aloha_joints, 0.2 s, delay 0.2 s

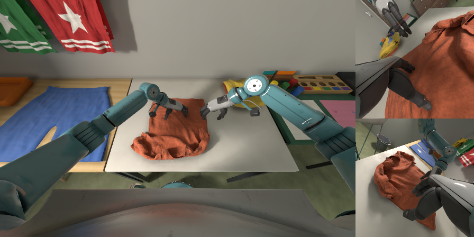R joints 51 45 -52 101 86 -70 -46, 449 -162 871, 0 0 -100, 7 100 0, 52, tips 15 13 125, 21 80 125, 4 80 125. L joints 51 14 -54 73 66 -64 -42, 506 12 795, 0 0 -100, -18 98 0, 96, tips 15 8 124, 22 -104 125, 4 -103 125. Torso joints 304. Base. Head 0 57. Camera 139 0 1345, 54 0 -84, 0 -100 0
[0.891, 0.251, -0.942, 1.274, 1.150, -1.110, -0.741, 1.00, 0.015, 0.008, 0.124, 0.022, -0.104, 0.125, 0.004, -0.103, 0.125, 0.883, 0.789, -0.902, 1.759, 1.498, -1.216, -0.811, 0.54, 0.015, 0.013, 0.125, 0.021, 0.080, 0.125, 0.004, 0.080, 0.125, 0.304, 0.000, 0.000, 0.000, 0.000, 1.000]

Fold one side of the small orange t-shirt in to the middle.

[0.956, 0.183, -0.925, 1.086, 1.191, -1.106, -0.849, 0.99, 0.015, 0.008, 0.124, 0.022, -0.103, 0.125, 0.004, -0.103, 0.125, 0.884, 0.788, -0.902, 1.757, 1.499, -1.217, -0.812, 0.54, 0.015, 0.013, 0.125, 0.021, 0.080, 0.125, 0.004, 0.080, 0.125, 0.304, 0.000, 0.000, 0.000, -0.003, 1.000]
